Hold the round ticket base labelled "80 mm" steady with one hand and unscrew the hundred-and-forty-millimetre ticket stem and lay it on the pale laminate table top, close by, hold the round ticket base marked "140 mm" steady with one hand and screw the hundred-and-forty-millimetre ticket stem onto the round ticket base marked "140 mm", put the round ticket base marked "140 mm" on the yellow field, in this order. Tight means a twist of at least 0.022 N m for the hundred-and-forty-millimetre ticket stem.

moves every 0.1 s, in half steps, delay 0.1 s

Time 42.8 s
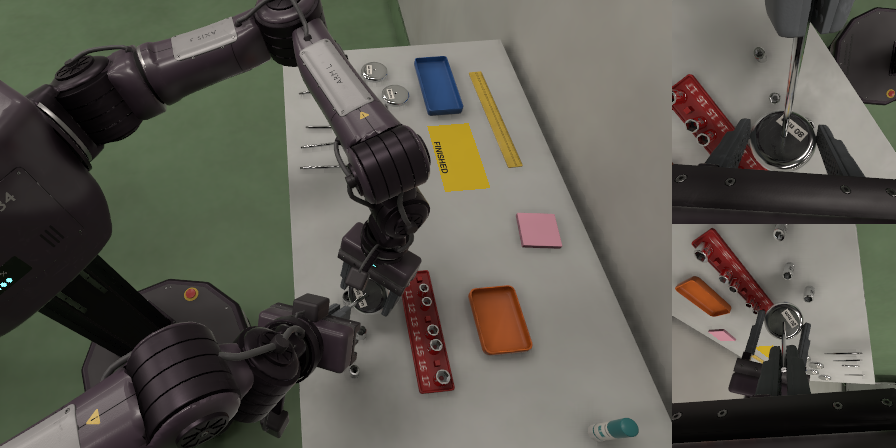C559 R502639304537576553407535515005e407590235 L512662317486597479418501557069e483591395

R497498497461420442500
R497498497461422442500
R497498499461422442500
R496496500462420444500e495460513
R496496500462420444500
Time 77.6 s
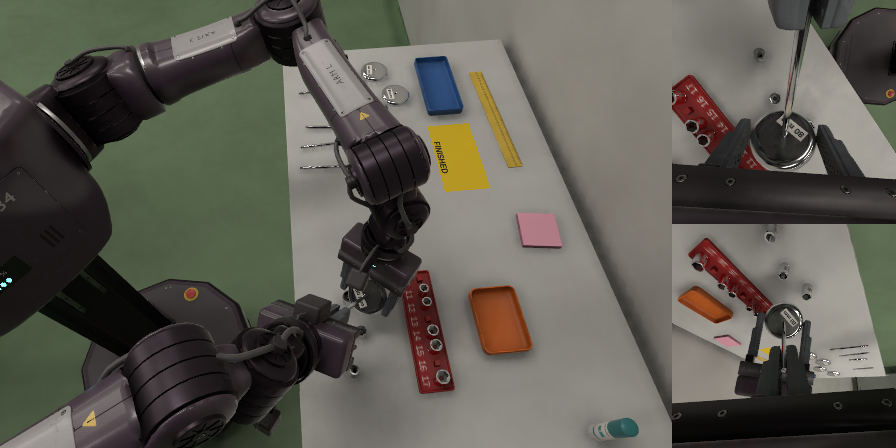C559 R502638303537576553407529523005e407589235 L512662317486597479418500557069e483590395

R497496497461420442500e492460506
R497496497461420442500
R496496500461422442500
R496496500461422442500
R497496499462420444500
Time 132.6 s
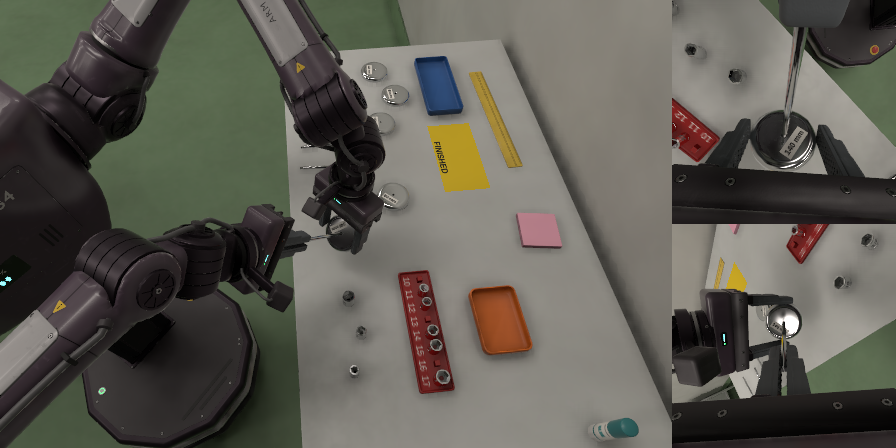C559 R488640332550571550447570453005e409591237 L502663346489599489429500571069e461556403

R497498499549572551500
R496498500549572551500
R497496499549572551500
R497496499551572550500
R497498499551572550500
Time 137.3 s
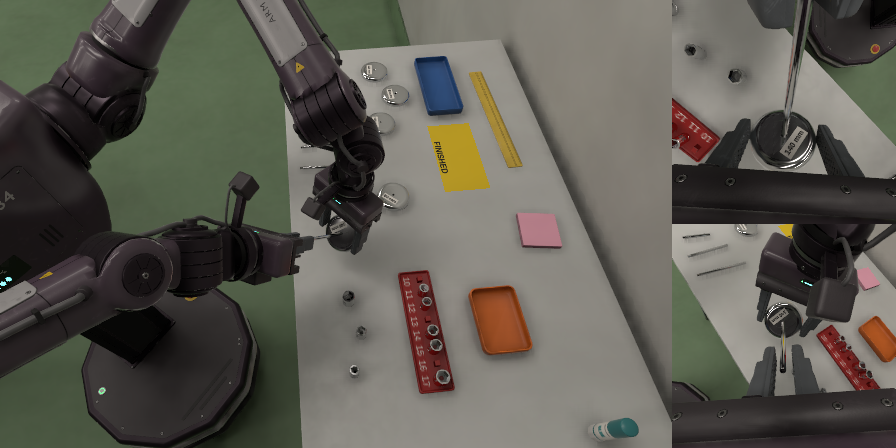C559 R488640332550571549587456476016e402561250 L502663346489599489430500571069e461556404

R496498500449424445500
R496498500447424446500
R496498500447424444500
R497498499447424444500e490470550
R497498499451430449500
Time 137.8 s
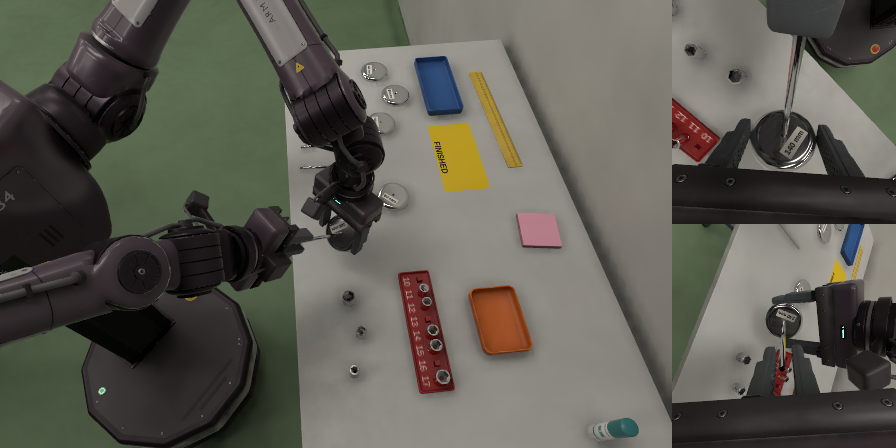C559 R488640332550571550540430559016e398551261 L502663346489599489430500571069e461556404

R496498500470458469500
R496498500490486491500
hold
hold
R496500500502500499500
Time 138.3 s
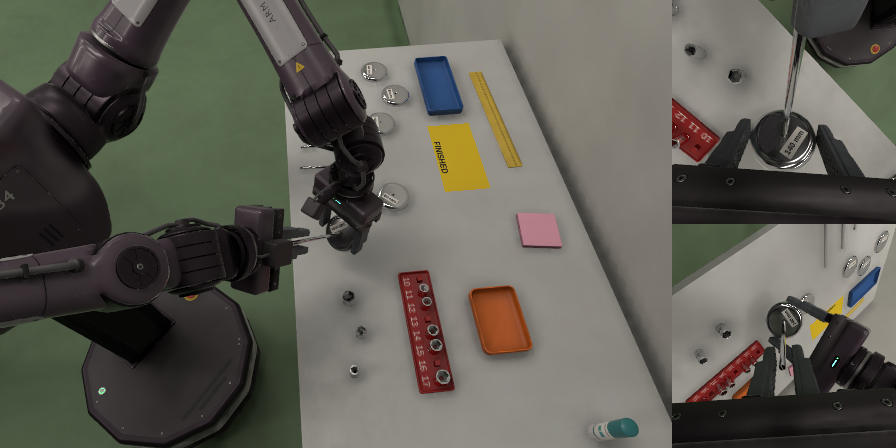C559 R488640332550571549510439578016e397549264 L502663346489599489430500571069e461556403

R496502502502500499484
R496502500502500499500
hold
hold
hold
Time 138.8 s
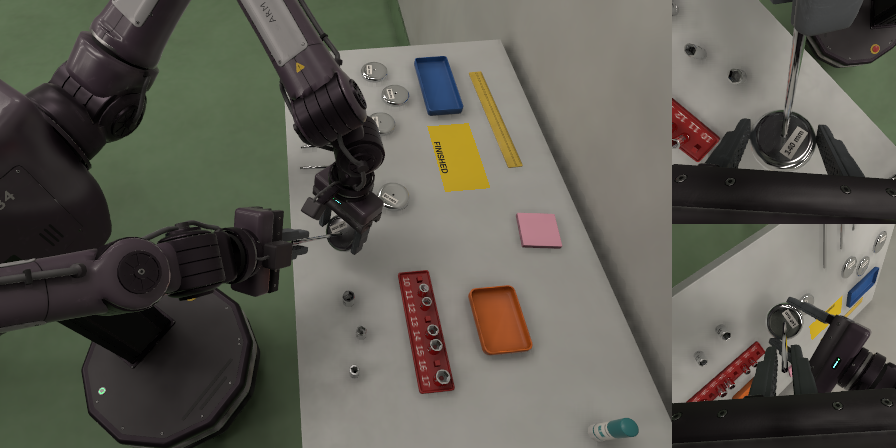C559 R488641332550570550509438578005e397550264 L502663346489599489430500571069e461556404

hold
R498498501503506503500
R498498501523532523500
R497498499542560543500
R497498497552574552500
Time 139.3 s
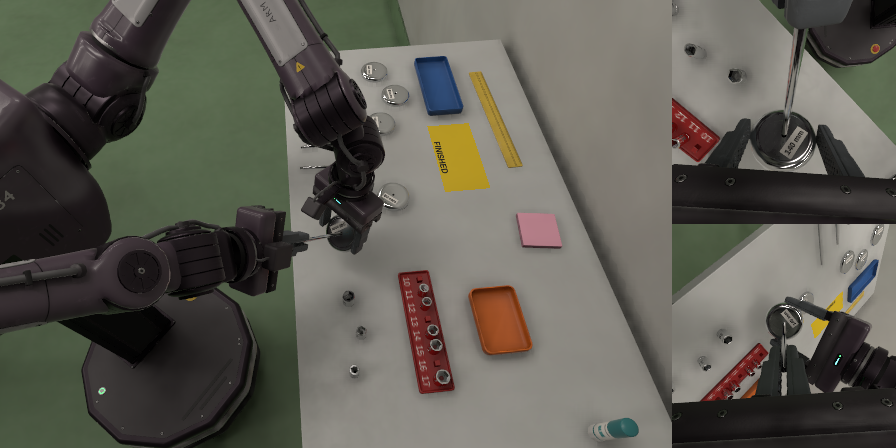C559 R488641333550571550530432567005e398552259 L502663347489599489430500571069e461556404

R497498499554576553500
R497498499553574554500e515536463
R496498500553574554500
R496498502555576555500
R497498499555576555500
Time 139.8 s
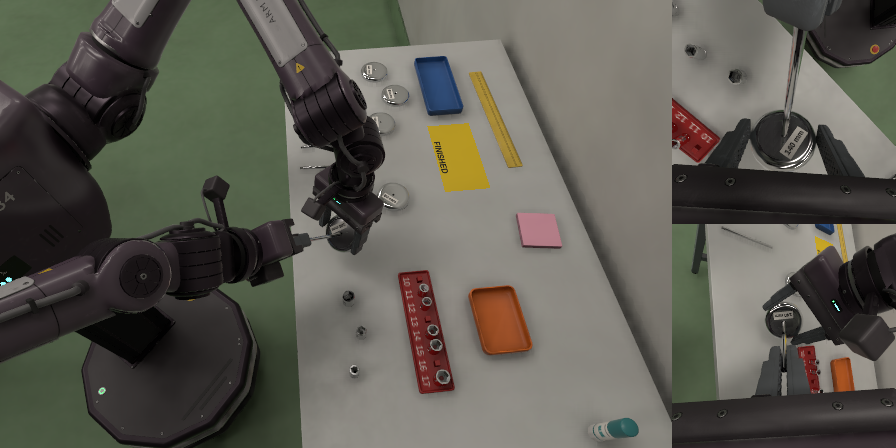C559 R488641332550571550585449487005e402562248 L502663347489599489430500571069e461556404

R497498499553574554500
R497498499553574554500e514542477
R496498502553576554500
R496498502554576553500
R497498499554576553500
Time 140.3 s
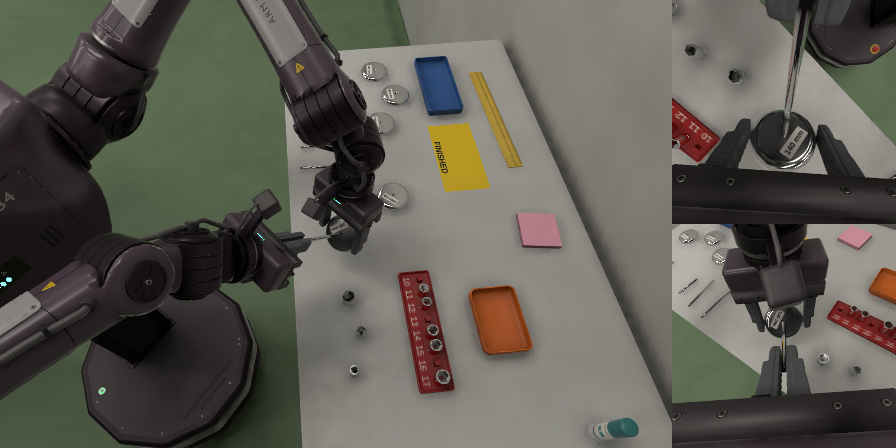C559 R488641332550571550558516420005e405574241 L502663346489599489430500571069e461556404

R497498499553576554500
R497498499553576554500e511542489
R497498499554576553500
R497498499553576554500
R497498499553576554500
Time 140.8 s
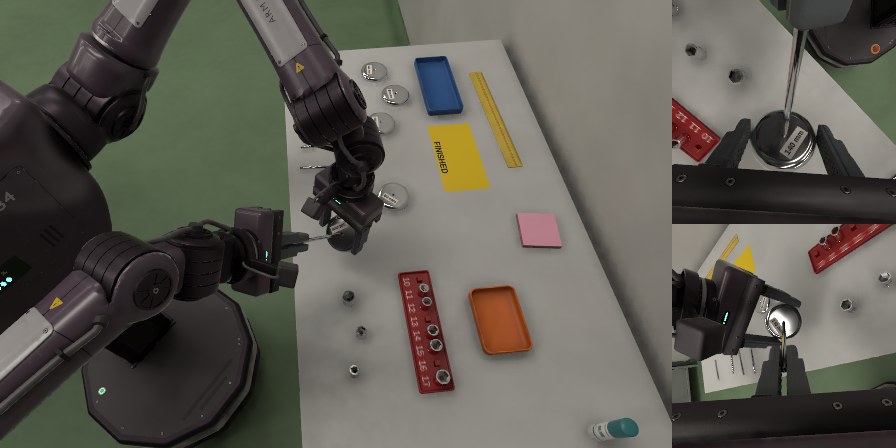C559 R488641332550570550474568431005e408587237 L502663346489599489430500571069e461556404

R497498499553576554500
R497498499553576554500
R497498499553574556500e507540501
R496498502553574556500
R496498502553576554500
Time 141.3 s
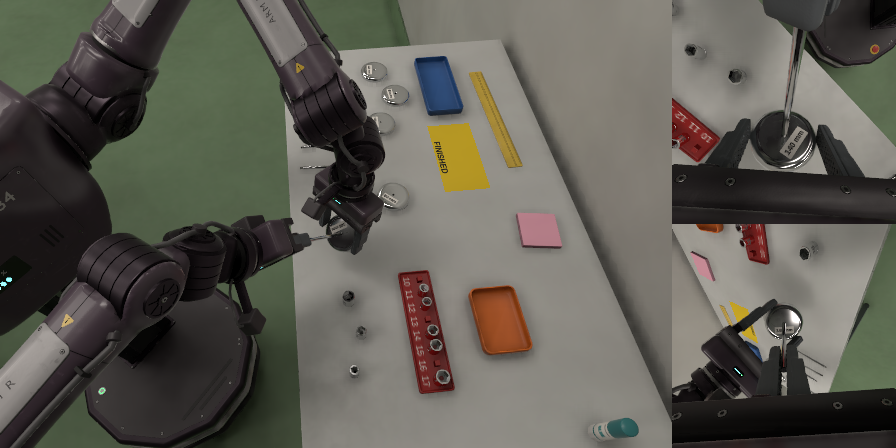C559 R488641332550570550416553509005e410600237 L502663346489599489429500571069e461556403

R496498500553576554500
R497498499555576555500
R497498499555576555500
R497498499553574554500
R498498501553576554500e503536512
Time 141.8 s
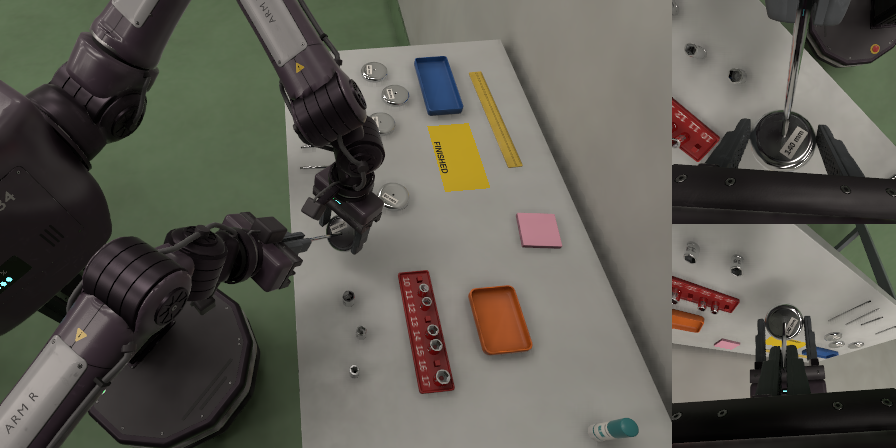C559 R488641332550571550439487579005e412612240 L502663346489599489429500571069e461556403

R496498502553576554500
R496498500548570549500
R497498499532544530500
hold
R497498499
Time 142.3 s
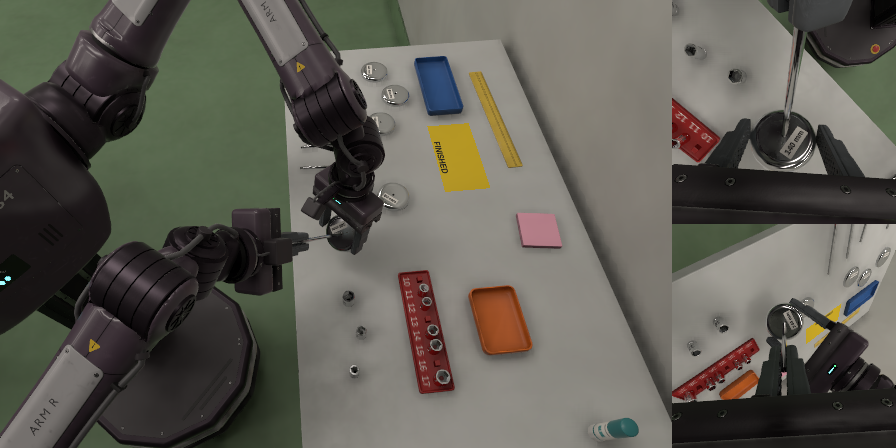C559 R488641333550570551501441581005e412619242 L502663347489599489429500571069e461556404

hold
R497498499500500500511
hold
hold
hold
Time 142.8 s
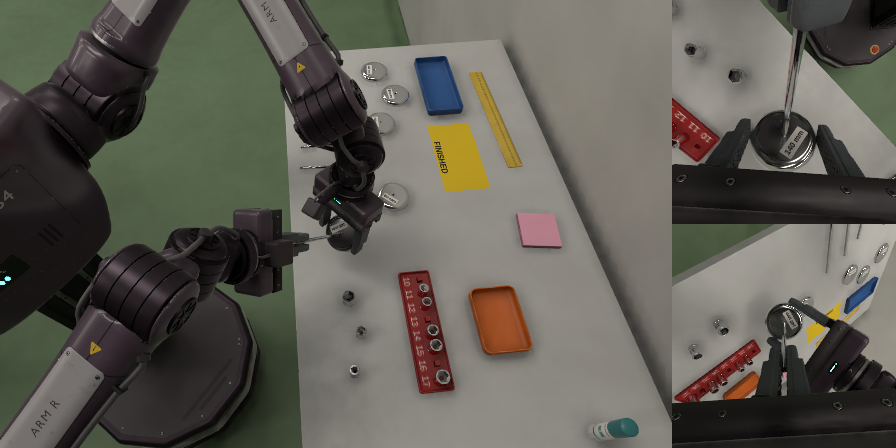C559 R488641332550570551501441581009e412619242 L502663346489599489429500571069e461556403

hold
hold
R496498500496496495500
R496498500477468475500
R496498500458440455500
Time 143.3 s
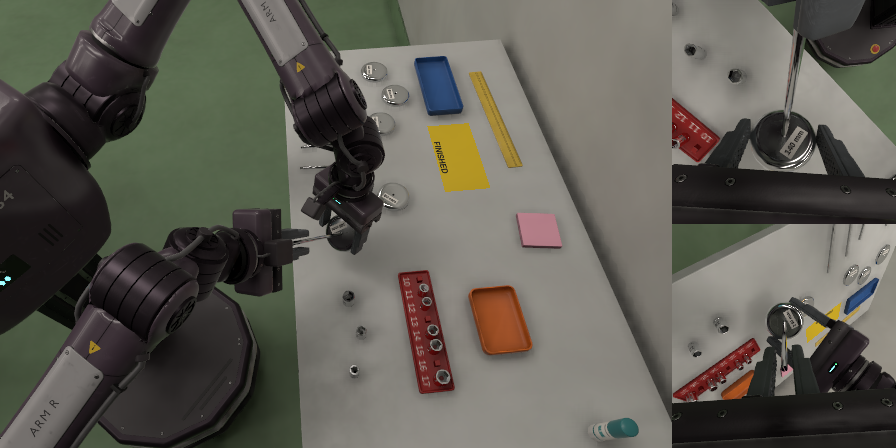C559 R488641332550570550488448585016e412618242 L502663347489599489430500571069e461556404

R496498500448428448500
R496498500447424446500e499452487
R497498499447424444500
R497498499447424444500
R496498500447424444500
